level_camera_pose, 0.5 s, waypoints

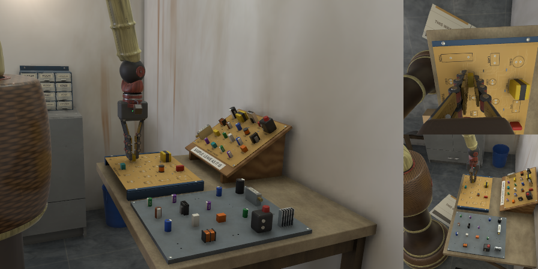R -221 364 1225, 0 100 0, 91 0 42, 11. Camera 412, 1 23 97, 100 -4 0
R445591556500600500591500542011

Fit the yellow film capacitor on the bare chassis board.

R445591556500600500591500541000
